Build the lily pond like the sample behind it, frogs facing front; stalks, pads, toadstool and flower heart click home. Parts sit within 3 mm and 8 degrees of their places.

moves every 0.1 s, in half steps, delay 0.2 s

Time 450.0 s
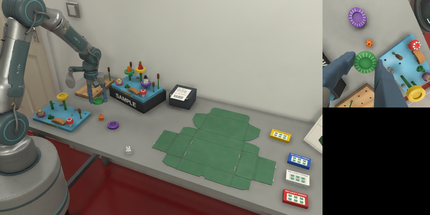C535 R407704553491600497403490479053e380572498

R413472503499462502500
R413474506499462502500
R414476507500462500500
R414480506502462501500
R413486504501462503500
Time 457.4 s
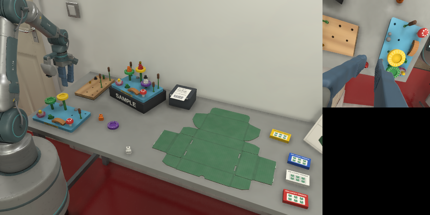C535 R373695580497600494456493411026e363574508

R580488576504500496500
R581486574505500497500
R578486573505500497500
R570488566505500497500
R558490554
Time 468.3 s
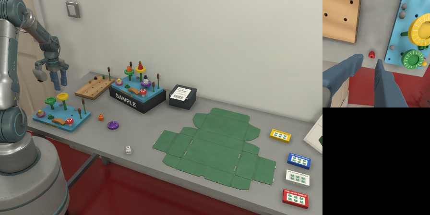C535 R356707588497600495451494413034e356581518

R498548497
R499556498
R500556496
R501550497
R501536497
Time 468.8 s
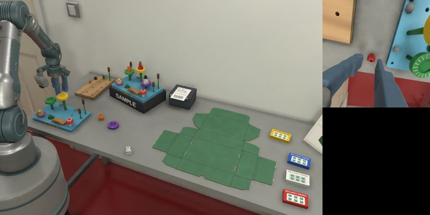C535 R356718588497600495451494413034e356585523

R502522499
R502508499
R503500501
hold
hold
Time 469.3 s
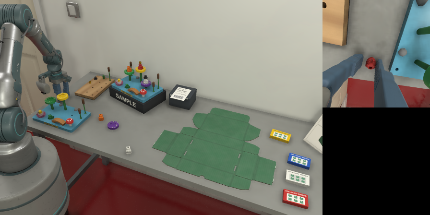C535 R356725588497600495451494413034e356589527

R501498497500500500484
hold
hold
hold
R501496497
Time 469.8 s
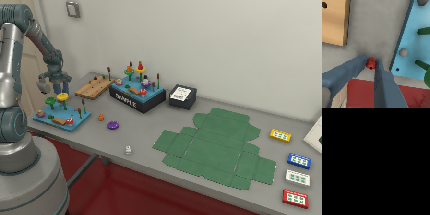C535 R356725589497600495451494413024e356589528

R501484497
R501472497
R501458497
R501452497
R500466500
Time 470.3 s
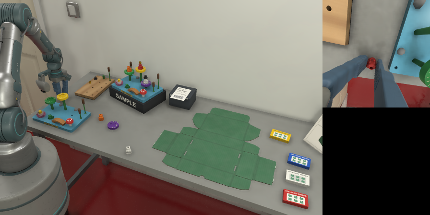C535 R356722589497600495451494413024e356588526

R500484500
R501498497
hold
R502496495500502500500
R504486491500514500500
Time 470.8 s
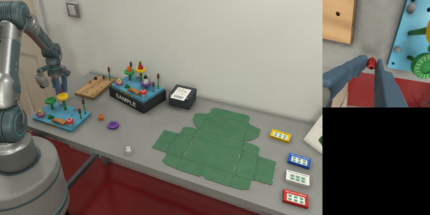C535 R356717589497600495451494413024e356585523

R506476483500526500500
R509468476500534500500
R511464473500536500500
R510466474498538501500
R510466475499540501500
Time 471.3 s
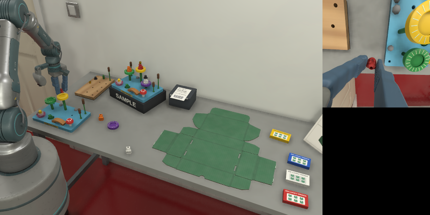C535 R357712585497600495435494424024e356582520

R511466474500540500500
R510464475500538500500
R510464473500538500500
R510466476499538502500
R510466473499538502500
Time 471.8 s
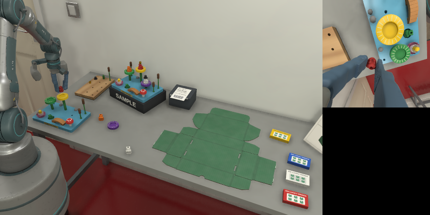C535 R360704579495600497413494450024e358576511

R511466474500538500500
R510468474500538500500
R510472474500538500500
R512474474500538500500
R512476473500538500500
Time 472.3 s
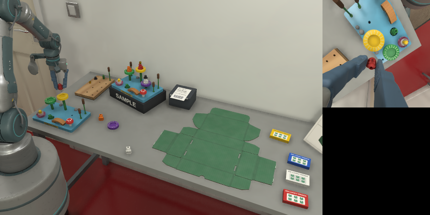C535 R362696573494600499401494486024e359570501

R510476475500538502500
R510478476500540502500
R510480475500540500500
R511484474500538500500
R509496476500534500500
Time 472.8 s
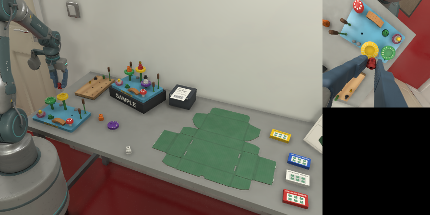C535 R365691568493600501402493518024e359567494

R509508479500532500500
R505522485500522500500
R503524492500510500500
R500516496500504500500
R501504497
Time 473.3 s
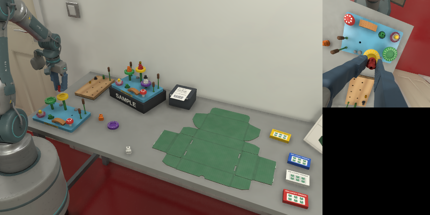C535 R367693563494600502410493542024e359565490

hold
hold
R503512501
R504526503
R503526501
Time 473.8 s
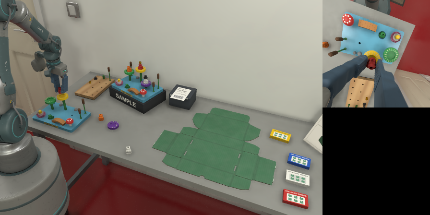C535 R367694563494600503410493543024e360565491

R500516500
R499508498
R499506498
R501502497
hold
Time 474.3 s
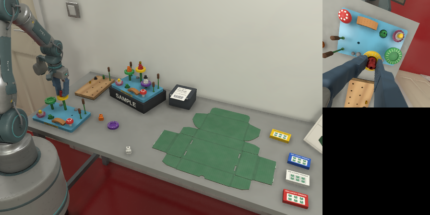C535 R367700564494600503410493543024e360567495

hold
R501498497500500500510
hold
hold
hold
hold
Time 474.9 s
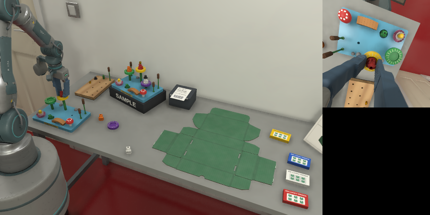C535 R367700564494600502410493543034e361567496

hold
R499496498
R497496499
R497488499
R498474496
R502458499
R504452505
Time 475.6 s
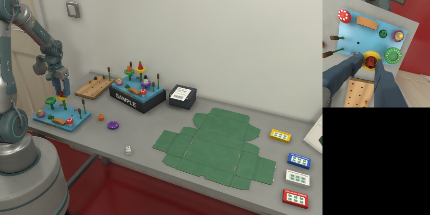C535 R367699564494600502410493543034e360567495

R514460520502498499500
R527474538502496499500
R543486557501494497490
R555494576503492497500
R563496588503492497500
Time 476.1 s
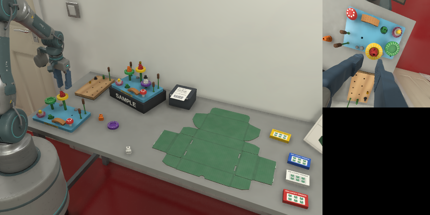C535 R371690569494600503409493542034e361566492

R566498592503490497500
R566496592504490494500
R564496591504490494500
R563496590505492496500
R566498591505492496500
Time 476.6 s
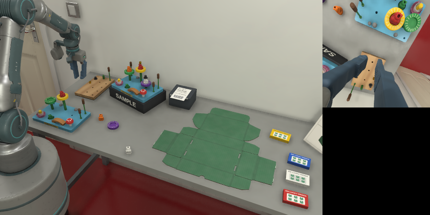C535 R387690592497600504406496534024e367575508

R567496592504492494500
R565496591505490494500
R563496590505490496500
R563496590505492496500
R559496584505492497500
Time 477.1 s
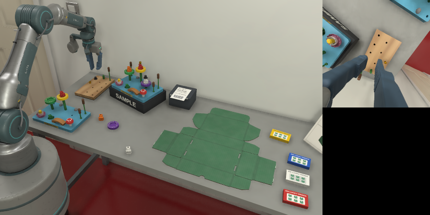C535 R403690616500600506403498526024e376589524

R553498573505492495500
R540496556
R527496539503496497500
R517496521
hold
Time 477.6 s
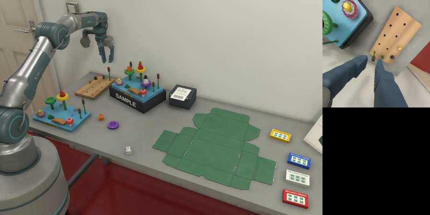C535 R416690635502600509402500520024e383611539

hold
R499498496
hold
hold
R496518501
R493540503
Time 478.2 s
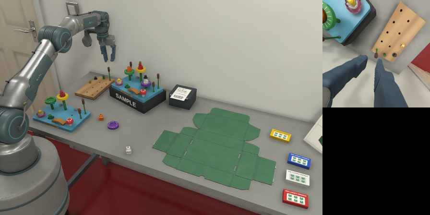C535 R418690637502599510402500519024e385616541

R493562504
R494566501
R498556498
R500538498
R502514498
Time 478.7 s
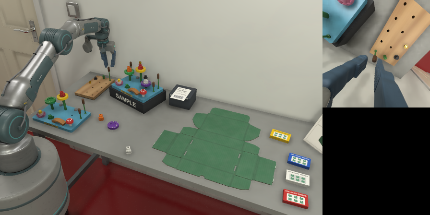C535 R417701638502600510402500519024e384619543

R503502495
hold
hold
R500498498500500500476
hold
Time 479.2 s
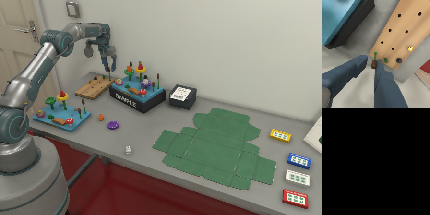C535 R417706638502599510402500519024e385621543

hold
hold
hold
hold
R499494496
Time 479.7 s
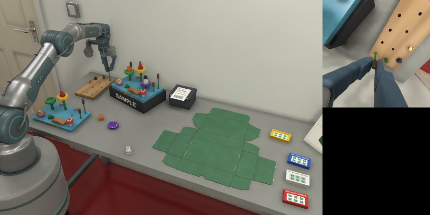C535 R417706638502600510402500519011e385621543

R499484496
R499468496
R499454496
R499448496
R501464496
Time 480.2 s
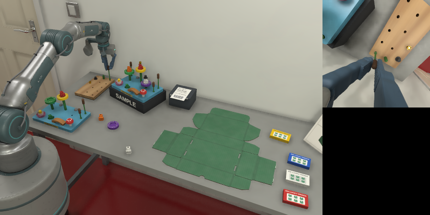C535 R417703638502599510402500519010e385620543

R501484496
hold
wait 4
R497498496
hold
hold
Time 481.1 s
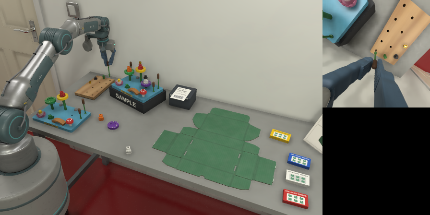C535 R417697638502600510402500519010e384618542

hold
R487496486500498500500
R472496473
R453492456500496500500
R438494442500492500500
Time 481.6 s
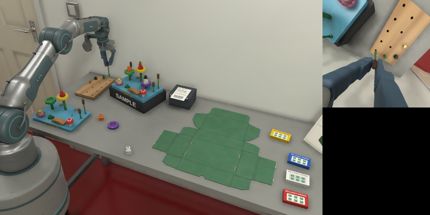C535 R416697638502600510402500519010e384617542

R424494430500490502500
R417494422500490502500
R412492420498492502500
R411494418498492502500
R410496420498490502500
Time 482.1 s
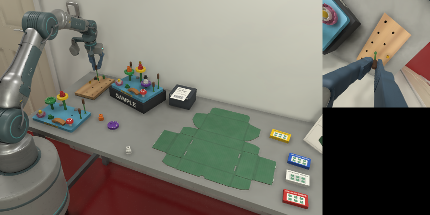C535 R400696623501599511401500513010e375596530

R412496418498490502500
R413494419498490502500
R413494419498490502500
R412494420500490502500
R412494420500490502500
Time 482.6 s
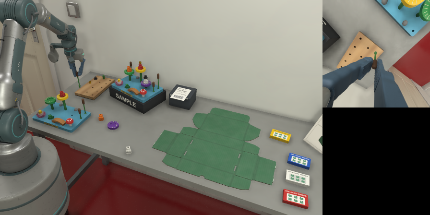C535 R377696603500599510400499504010e364580516

R413494423498490502500
R419496427498492502500
R438502442498494502500
R458510458500494502500
R477520477
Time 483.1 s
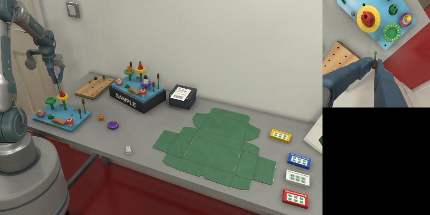C535 R355695584499599510400499496010e355570502

R489524489
R498516496
hold
R502498496500500500500
R500496498
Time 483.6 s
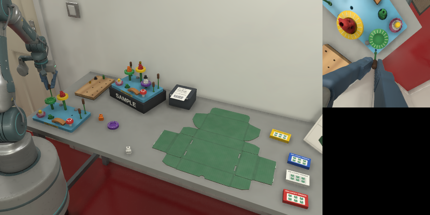C535 R349699578498599510400498493010e353570501

hold
R500498498
R500510498
R500520498
R500522498
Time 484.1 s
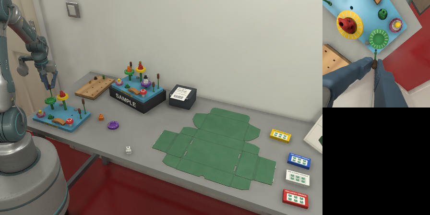C535 R349700578498599510400498493010e352570502

R500516496
R500512496
R500510498
R500508498
hold
